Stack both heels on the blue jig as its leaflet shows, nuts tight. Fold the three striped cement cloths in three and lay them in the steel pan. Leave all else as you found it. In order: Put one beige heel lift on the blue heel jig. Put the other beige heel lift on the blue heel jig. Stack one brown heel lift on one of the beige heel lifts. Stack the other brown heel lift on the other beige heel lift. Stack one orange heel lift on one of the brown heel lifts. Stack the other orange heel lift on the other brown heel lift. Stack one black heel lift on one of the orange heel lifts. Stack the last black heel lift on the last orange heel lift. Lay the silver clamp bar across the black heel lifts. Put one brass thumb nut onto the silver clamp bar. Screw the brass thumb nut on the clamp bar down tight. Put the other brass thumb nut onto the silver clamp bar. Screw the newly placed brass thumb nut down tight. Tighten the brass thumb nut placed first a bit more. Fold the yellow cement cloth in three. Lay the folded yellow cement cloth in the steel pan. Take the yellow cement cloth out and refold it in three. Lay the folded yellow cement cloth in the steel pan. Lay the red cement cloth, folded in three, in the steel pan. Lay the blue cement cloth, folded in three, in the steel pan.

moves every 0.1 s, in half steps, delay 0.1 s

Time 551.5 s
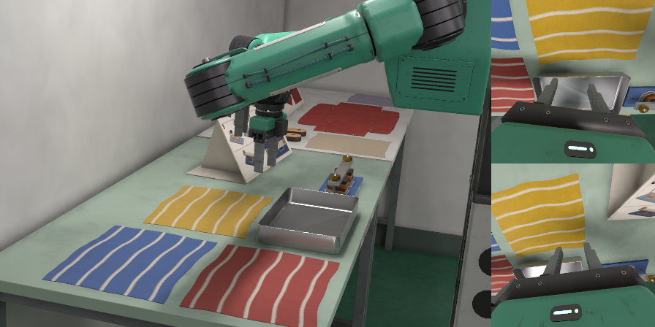C515 R507609720500600501524500597043e575550784 L522617673500600500546500589061e492558585

Re494526503 Le492522503
R503498497e493526502 Le492522503
Re493526502 Le492522503
Re493526502 Le494522503
Re494522500 Le494518503
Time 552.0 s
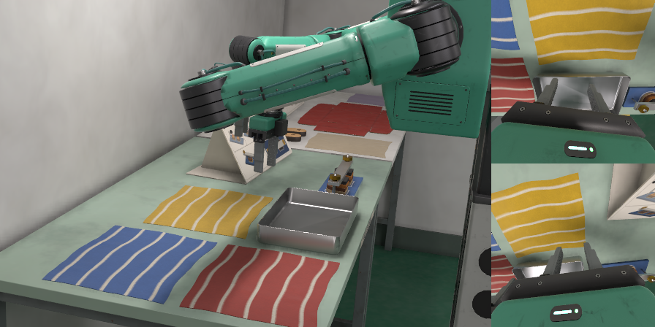C515 R507610720500600501524499597043e574556785 L521617673500600500546500589061e490563585

R503498497e494520500 L501498499e494516503
Re494518500 Le496514502
Re496514499 Le497512503
Re496510499 L501500499e499510501
R503500497
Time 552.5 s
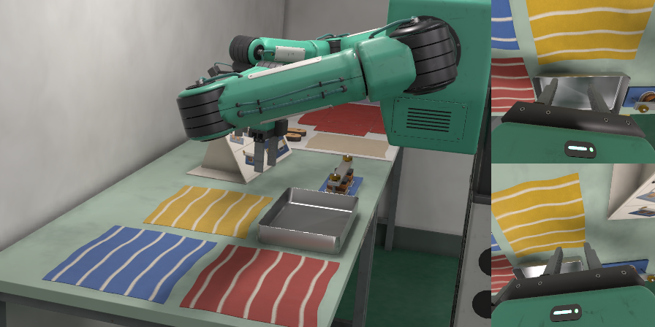C515 R507609720500600501524499597043e573561786 L522617673500600500546500589061e489567586

hold
hold
hold
R490504502 L502502510500498500495
R478510506 L501506525500496500491
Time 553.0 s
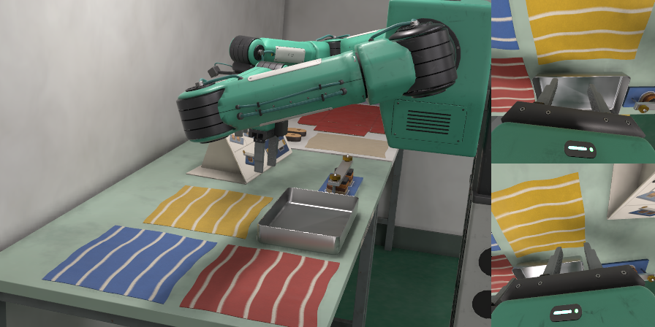C515 R507610720500600501524499597043e573561786 L522617674500600500546500589056e489568587

R461520515 L501512548500492500500
R447528521 L499518568500488500496
R433534527497502500500 L498520584500486500500
R426536529 L498522589500486500496
R426540529 L501522592501486501500
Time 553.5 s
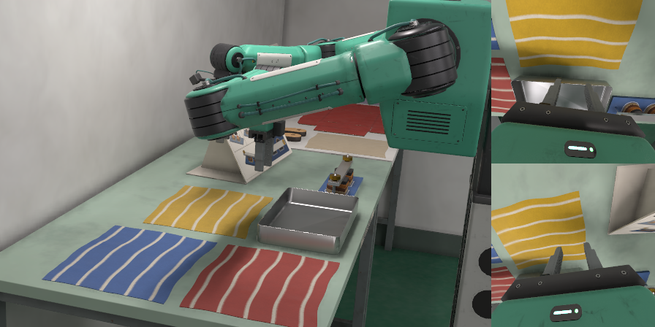C515 R491618726501600499525500597043e567564781 L521622693500600499536501593044e493570605

R431542526 L502524590501486501500
R444544521501502501500 L502528582503486500500
R458548515 L505532571503490500500e534520563
R475554509 L507540554501494501500e534524551
R486556503 L510546539501496501500
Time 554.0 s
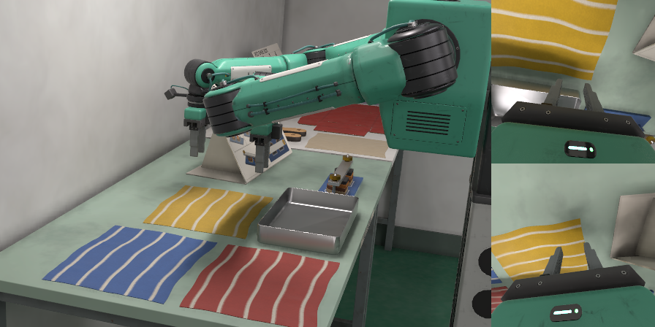C515 R477632732501600500526500597043e560569775 L522631714501600499526500596044e502573623

R492552500 L511548529
R494546500 L510544521
R497534500 L507534513
R500522497 L506520508
R501508499 L503508503
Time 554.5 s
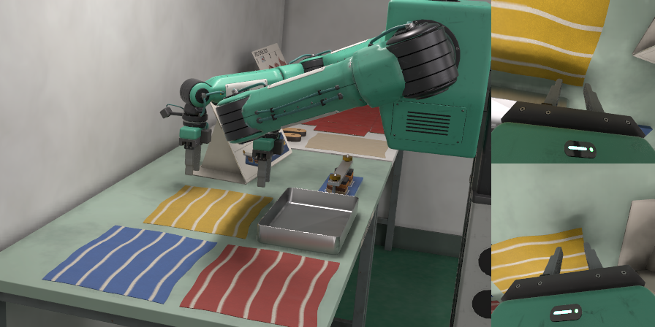C515 R476643732500600500525500597043e559574773 L524642720500600500525500597044e507577628

R501500499
hold
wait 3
R501496496 L501498496
hold
R500496497
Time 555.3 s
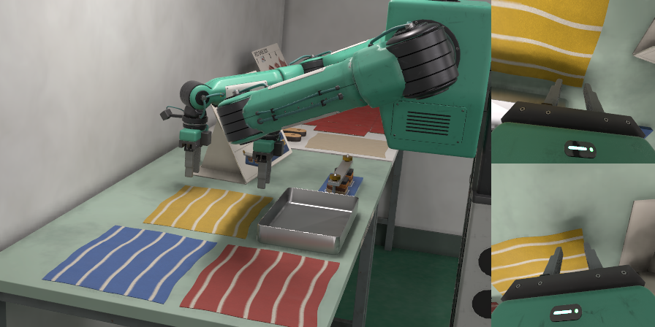C515 R476643732500600500525500597043e560574773 L524642720500600500525500597044e508578628

hold
hold
R503504497 L500504497
R503514497 L500512497
R501524499 L501524499
R500530500 L501532499
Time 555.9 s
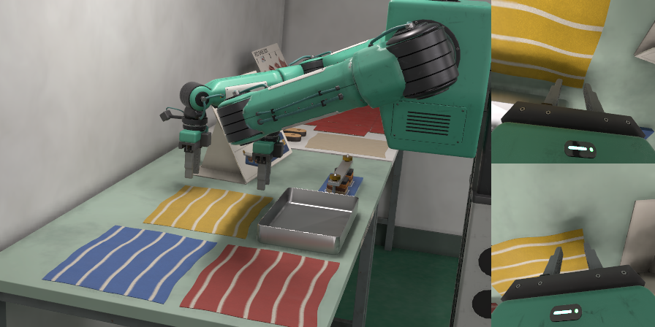C515 R476644732500600500525500597043e559574772 L524643720500600500525500597044e508578628

R501532499 L500532497499500501500
R501528496 L503526497
R501520496 L503520497
R501512499 L501514496
R501506499 L500506497
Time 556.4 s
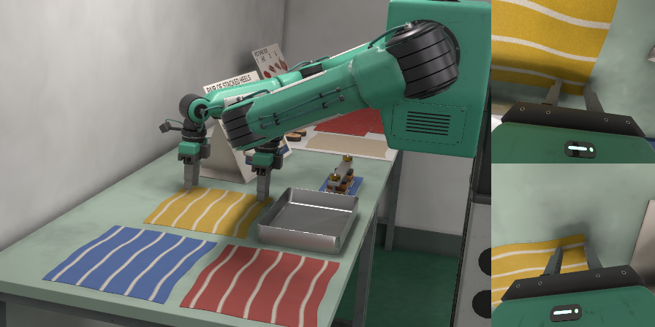C515 R476652732500600500525500597043e559578770 L524651720500600499526501597044e510581629

R501504499 L500506497
hold
hold
R500502497500500500496 L500504494500500500495
R500502494500500500490 L498502493500500500490
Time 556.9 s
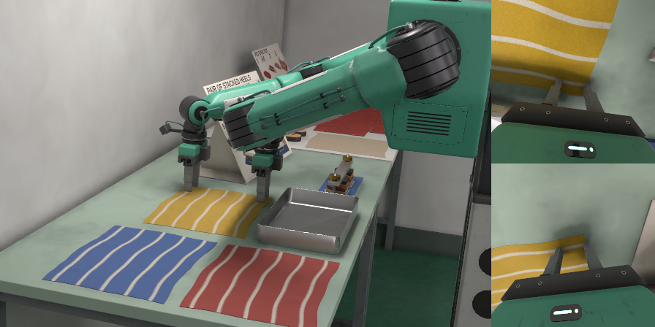C515 R476653732500600500525500597039e559578770 L524652720500600500526500597044e510581629

R500502492 L500502492
R500500492500500500494 L500502492500500500494
R500500492 L500502492
R500502492500500500495 L500502492500500500495
R501502493 L498502490
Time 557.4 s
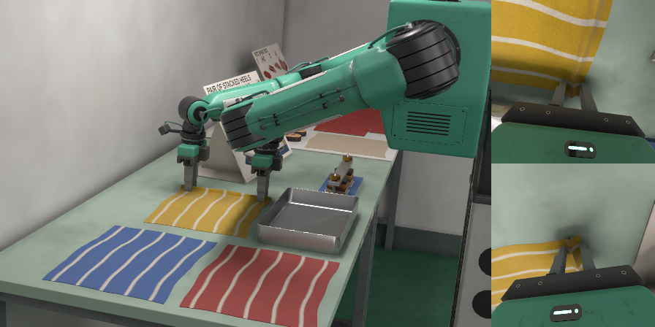C515 R475653731500600500525500597022e558578769 L524652718500600500526500597023e509581628

R501500493500500500494 L498502490500500500494
R500502492 L498502490
R500502492500500500495 L500502492500500500495
R500500492 L500502492
R500500492500500500496 L500502492500500500496
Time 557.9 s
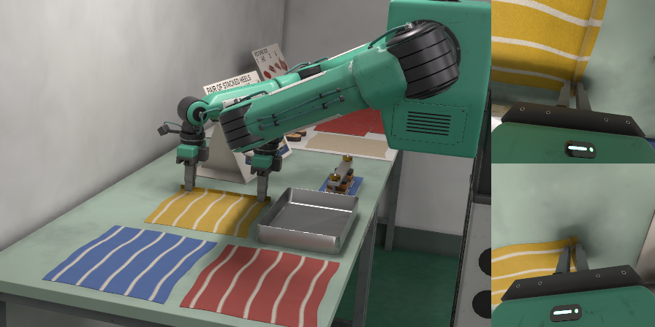C515 R475653729500600500525500597012e558578769 L523652717500600500526500597012e508581626

R500502492 L498502490
R500502492500500500495 L498502490500500500495
R500502492 L500502492
L500502492
R501502496
